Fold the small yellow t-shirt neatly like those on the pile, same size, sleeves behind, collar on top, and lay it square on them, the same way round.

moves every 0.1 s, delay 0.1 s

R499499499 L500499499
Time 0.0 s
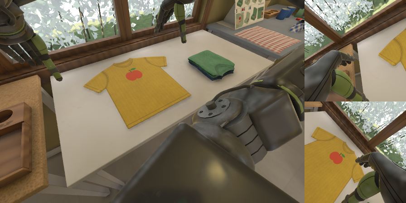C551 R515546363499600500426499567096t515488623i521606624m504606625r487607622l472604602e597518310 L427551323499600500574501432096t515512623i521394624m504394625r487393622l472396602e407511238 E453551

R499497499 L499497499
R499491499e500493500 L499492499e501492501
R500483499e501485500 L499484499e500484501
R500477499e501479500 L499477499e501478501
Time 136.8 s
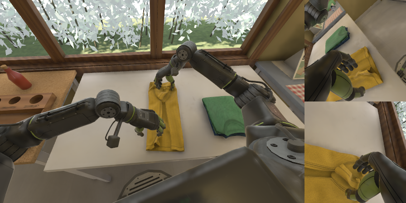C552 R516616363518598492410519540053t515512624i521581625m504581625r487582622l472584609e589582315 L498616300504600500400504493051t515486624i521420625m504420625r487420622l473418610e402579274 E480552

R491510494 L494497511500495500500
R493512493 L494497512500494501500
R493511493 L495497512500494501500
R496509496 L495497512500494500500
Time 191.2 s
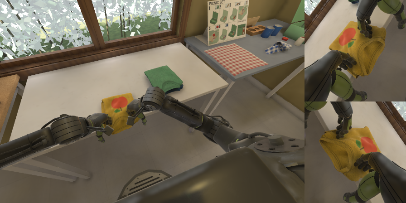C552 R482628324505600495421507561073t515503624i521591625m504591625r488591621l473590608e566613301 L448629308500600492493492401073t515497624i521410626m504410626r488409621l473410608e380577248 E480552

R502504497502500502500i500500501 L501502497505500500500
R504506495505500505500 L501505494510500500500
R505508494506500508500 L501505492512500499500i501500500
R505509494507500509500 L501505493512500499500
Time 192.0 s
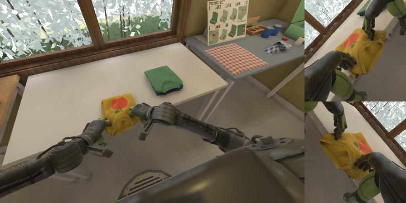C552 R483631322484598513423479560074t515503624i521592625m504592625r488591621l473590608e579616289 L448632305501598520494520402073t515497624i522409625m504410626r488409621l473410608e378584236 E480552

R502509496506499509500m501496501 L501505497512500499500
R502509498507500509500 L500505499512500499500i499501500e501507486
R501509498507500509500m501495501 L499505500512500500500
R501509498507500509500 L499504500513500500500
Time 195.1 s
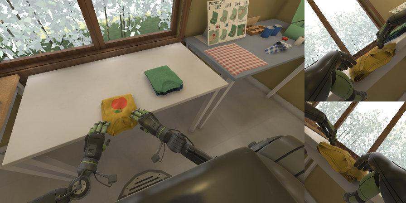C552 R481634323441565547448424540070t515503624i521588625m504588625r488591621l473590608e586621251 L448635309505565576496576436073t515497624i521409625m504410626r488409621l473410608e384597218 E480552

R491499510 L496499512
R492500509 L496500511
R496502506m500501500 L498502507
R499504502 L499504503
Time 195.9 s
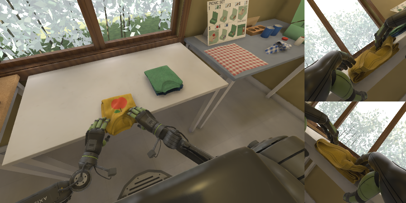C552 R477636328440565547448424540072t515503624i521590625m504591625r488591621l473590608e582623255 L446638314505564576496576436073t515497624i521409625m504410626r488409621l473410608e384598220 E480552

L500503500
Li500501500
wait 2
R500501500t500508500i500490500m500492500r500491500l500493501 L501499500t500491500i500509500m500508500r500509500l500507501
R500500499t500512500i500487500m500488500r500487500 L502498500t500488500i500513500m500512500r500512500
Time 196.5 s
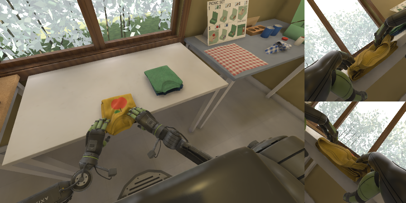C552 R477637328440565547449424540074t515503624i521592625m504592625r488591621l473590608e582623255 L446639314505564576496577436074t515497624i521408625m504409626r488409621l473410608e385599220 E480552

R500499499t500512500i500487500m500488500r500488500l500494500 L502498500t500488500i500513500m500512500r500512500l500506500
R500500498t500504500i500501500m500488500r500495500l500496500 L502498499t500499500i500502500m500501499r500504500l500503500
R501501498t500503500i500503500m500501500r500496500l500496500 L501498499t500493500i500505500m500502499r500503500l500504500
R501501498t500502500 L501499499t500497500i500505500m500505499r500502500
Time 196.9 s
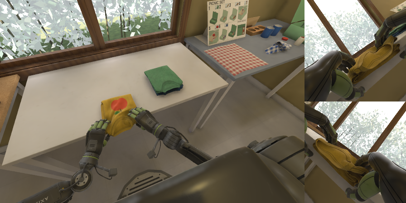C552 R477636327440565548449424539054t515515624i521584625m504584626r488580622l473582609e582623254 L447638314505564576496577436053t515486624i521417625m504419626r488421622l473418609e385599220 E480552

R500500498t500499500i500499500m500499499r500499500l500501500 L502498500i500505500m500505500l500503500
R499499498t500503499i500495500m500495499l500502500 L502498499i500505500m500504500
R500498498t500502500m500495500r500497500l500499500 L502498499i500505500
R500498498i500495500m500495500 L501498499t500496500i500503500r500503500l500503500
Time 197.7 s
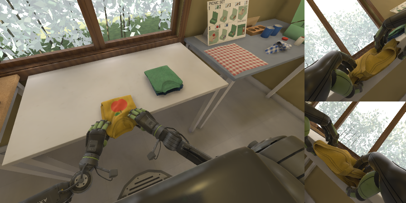C552 R477635325441565547448424540048t515518624i521581625m504581625r487577622l473579609e582623254 L448636313505565576496576436033t516472623i521424625m504425624r488426622l472424609e385598220 E480552

Rt500509499i500496500m500498500r500498500l500498500 Lt499503502r500504500l500504500
Rt501517497i500492499m500496499 Lt499505502i500502500r500504500l500504500
Rt501519496i500490499m500494499l500498500 Lm500502500r500503500
Rt501511498m500493499r500497500l500497500 L500500500t500503501r500503500l500502500
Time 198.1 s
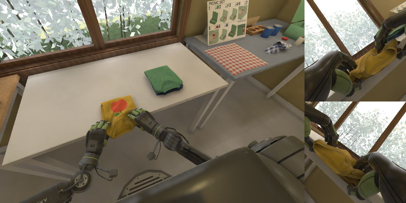C552 R477635325441565547448424540043t515522624i520579625m504580626r487576622l473578609e582623254 L448636313505564576496577436028t516470623i521426625m504428625r488430622l472428609e385599220 E480552

Rt500501500r500496500l500496500
Rt499495502i500496500r500495500l500496500 Lt500502500l500501500
Rt499494502r500496500l500496500
Rt499495501i500497500 Lt500501500
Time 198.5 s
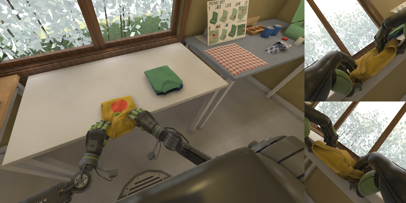C552 R476634325440565547449424540027t516533622i521574625m504576625r487572622l473573609e582623254 L448636313505564576496577436031t515473624i521426625m504428625r488433622l472431609e384598220 E480552

hold
Rt500497501i500498500m500497500r500498500 Lt500501500m500501500
hold
Rt501500500i500497500 Lt500499500m500502500
R500500501t501507498i500494499m500495499l500499500 L501498501t500493499i500505500m500503500
R499499501t501513497i500490499m501493499 L501497502t501487497i500509499m500505499
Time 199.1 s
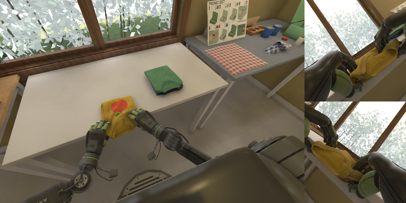C552 R476634325440565547449424540033t515527624i521575625m504576625r487570622l472571609e582623254 L448636313505564576496577436032t515474624i521426625m504428625r488433622l472431609e384598220 E480552

R499498501t501513496i500490498 L501496502t501485496i500510498m500505499l500501500e499498504
R499497500i500491498m500494499r500498500l500499500 L501496502t501488497i500509498m500505499r500502500l500502500
R499497500t500506498i500492498m500494499r500496500l500497500 L501496502i500507498m500504499r500503500l500503500
R498497500 L501496501i500506499m500504500
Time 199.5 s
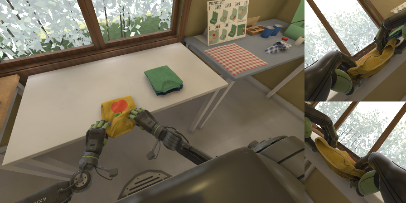C552 R476633325441565547449424540015t517540620i521568624m504571625r487569622l472570609e582623254 L448634313505564576496576436013t516461621i521433624m504433624r488434622l472432609e384598221 E480552

R498496500 L501495501t500496499i500507499r500502500l500503500
R499496500t500504499i500495499m500497499r500498500l500498500 L501495501t500495499m500503500r500502500
R499496501i500495499m500497499 L501496502i500506499m500503499r500502500l500502500
R498495501t500504499i500495499 L501496502t500494498i500507498m501504499r500503500l500502500
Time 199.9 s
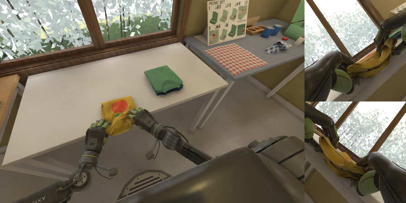C552 R475632325441565547448424540010t516541620i521565624m504567624r487565622l472567609e582623255 L448633314505565576496576436009t516459621i521435624m504436625r488437622l472435609e384598221 E480552

R499495500t500504499i500495499m500497500r500499500l500499500 L501495501l500502500
R499496500 L501496501t501494498
Rt500505499i500495499r500499500l500499500 L501497501m500503499r500501500l501501500
Rm500497499r500498500l500498500
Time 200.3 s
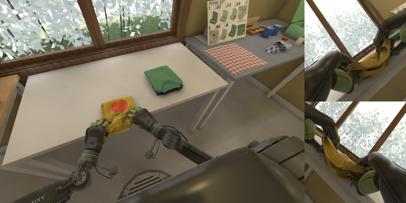C552 R475630325441565547448424540008t516542621i521564624m504566625r487564622l472566609e582623256 L449631314505565576496576435007t516458621i521436624m505438625r488440622l472437609e384597221 E480552

Rt500506498i500494499
Rm500497499 Li500507498m500503499l500501500
Rm500497499r500499500
Rt500506498i500493498l500499500
Rm500497499r500499500 Lt500493498
hold
Rr500499499 Lm500504499r500501500
Rt500507498m500497499
Li499508498l500501500
Rr500499500 Lt500493497
Rm500496499l500499500 Lr500501500
Ri499493498 Lt500492497
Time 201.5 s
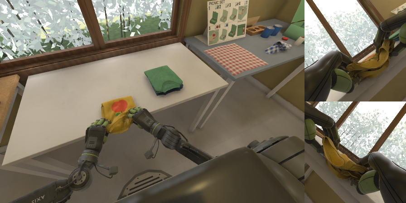C552 R475630325441565547448424540006t516542621i521564625m504564625r487561622l472562609e582623256 L449631314505565576496576436006t516458621i521436625m504438625r488441622l472440609e384597221 E480552

R501499500 Li500508498
R501495502r500499500 L499496501
R501492503t500508497i500492498 L499493502
R502491504 L499492503m500504499
R502491504r500499500 L499492503
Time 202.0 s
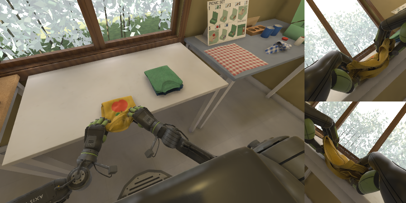C552 R475628326441565547448424540006t516542621i521564625m504564625r487561622l472562609e582623258 L448629315505565576496576436006t516458621i521436625m504438625r488442622l472440609e383597221 E480552

R502491504 L499492502
R501490504 L498491502m500504498l500501500
R500485507499500500500 L498486505499500500500i500509497
R498481509498500499500 L497481509498500499500
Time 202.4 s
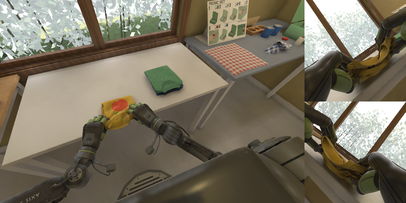C552 R475624328441566547448424540006t516542622i521563625m504564625r487560622l472562609e584622261 L448626316505565576496576435006t516458621i521436625m504439625r488442622l472440609e382595222 E480552

R498479511497500499500 L497479510498500499500e493488509
R498479511497500499500 L497479509497500499500i499508498
R497479510497500499500 L496479509497500499500
R497479510498500499500 L496479509498500499500
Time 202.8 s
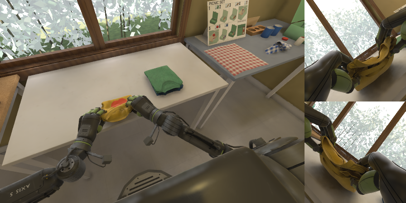C552 R474615332442569544447427543006t516542622i521563625m504564625r487560622l472562609e584620272 L446617320506568573497573432006t516458622i521436625m504439625r488442622l472441609e380591225 E480552

R498479510498500499500m501496499e498491528 L497479509498500499500r500501500
R498478510497500499500 L497479510498500499500
R496478513497500499500l501499500 L496478513497500499500i500509497
R495478515497500499500i500492498r500499500 L495477515497500499500
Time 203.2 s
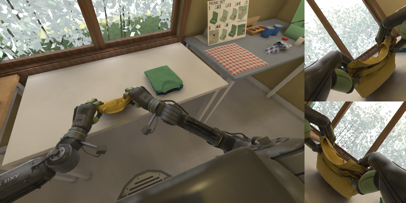C552 R473606336443571541446430546006t516542622i521563625m504563625r487560622l472562609e583617284 L444608325507570571499571430006t516459622i521436625m504439625r488443622l472441609e378586228 E480552

R495477516497500499500 L495477515497501498500
R495477516497500499500 L494478515497500498500m501504499
R495477516497500499500 L494478515497500499500e496481514
R495477516497500499500t500509497 L495477515497500499500
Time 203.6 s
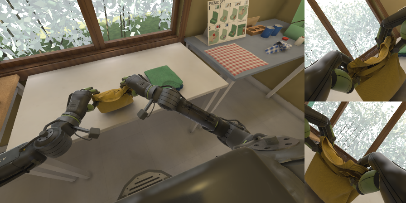C552 R470597343444574537444433549006t517542622i521563625m504563625r487560622l473561609e579612296 L442599331509574567501567426006t516459622i521437625m504439625r488443622l472441609e376580234 E480552

R495477516497500499500 L495477515497500499500t500491497
R495478515497500499500 L495478515497500499500m500504498
R495480514498500499500i499491498r500499500 L495480514498500499500
R496482513498500499500m500496499l500499500 L496482512499500499500
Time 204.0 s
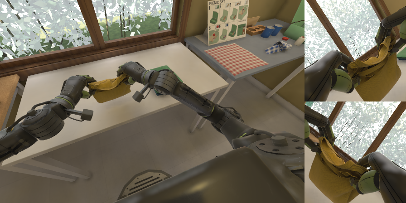C552 R468588350446577533443437552006t517542622i521563625m504563625r487560622l473561609e574605306 L439590338510577563502564423006t516459622i521437625m504439625r488443622l472441609e375572239 E480552

R496484512498500499500 L496484512498500499500
R496485513t500510496i500491497r501498499 L496485512
R496484513498500499500m500495498 L496485513498500499500
R496484513 L495484513498500499500
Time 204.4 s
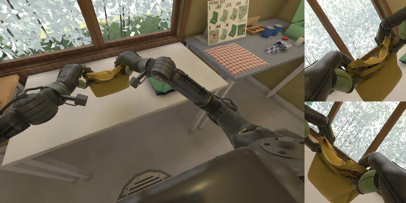C552 R466582355447579532442439554006t516541622i521562626m504563625r487559622l473560609e569600313 L438584343511578562502562421006t516459622i521437625m504440625r488443622l472441609e375568243 E480552

R496484513498501500500r500499500 L495484512498500499500
R497486511498501500500 L497486510
R498491506 L499491506
R500496501
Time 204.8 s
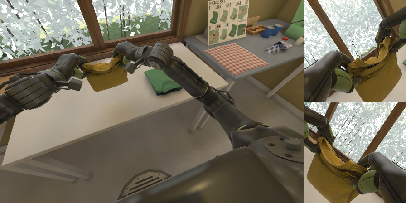C552 R464576361448580529441442556006t516541622i521562625m504562625r488558622l473560609e565595318 L435578349513580559503559419006t516459622i521437625m504440625r488443622l472441609e376563247 E480552

L500498499
hold
hold
hold
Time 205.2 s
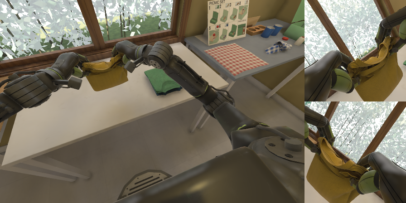C552 R464575362448580529441442556006t516541622i521562625m504562625r488558622l473560609e565594318 L435577350513580559503559420006t516459622i521437625m504440625r488443622l472441609e376563247 E480552

hold
hold
hold
hold
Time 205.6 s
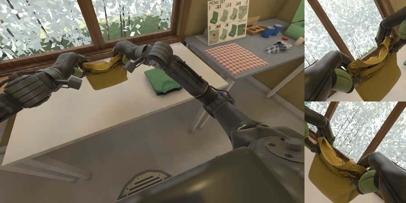C552 R464576362448580529442442556006t516541622i521562625m504562625r488558622l473560609e565594318 L435577350513580559503559420006t516459622i521437625m504440625r488443622l472441609e376563247 E480552

hold
hold
hold
hold
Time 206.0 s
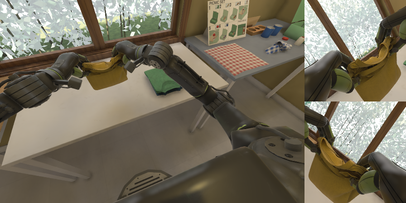C552 R464576362448580529442442556006t516541622i521562625m504562625r488558622l473560609e565594318 L435577350513580559503559420006t516459622i521437625m504440625r488443622l472441609e376563247 E480552

hold
hold
hold
hold
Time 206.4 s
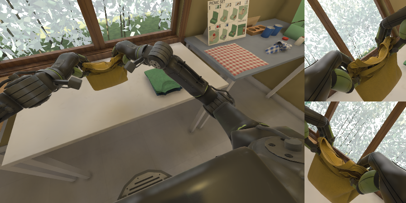C552 R464576362448580529442442556006t516541622i521562625m504562625r488558622l473560609e565594318 L435577350513580559503559420006t516459622i521437625m504440625r488443622l472441609e376563247 E480552

hold
hold
hold
hold
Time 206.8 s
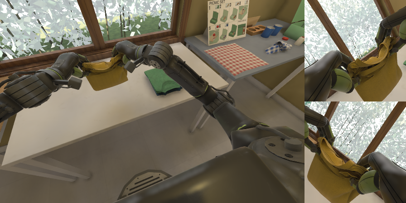C552 R464576362448580529442442556006t516541622i521562625m504562625r488558622l473560609e565594318 L435577350513580559503559420006t516459622i521437625m504440625r488443622l472441609e376563247 E480552

B500497500
B501490500
B502479500
B503468500
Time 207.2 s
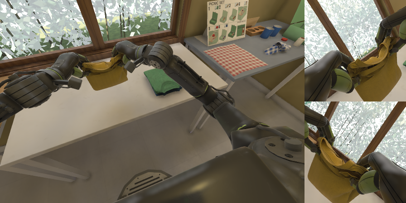C552 R464575362448580529441442556006t516541622i521562625m504562625r488558622l473560609e565594318 L436577350513579559504559420006t516459622i521437625m504440625r488443622l472441609e376563247 E480552

B503458500
B504449500
B505443500
B505440500
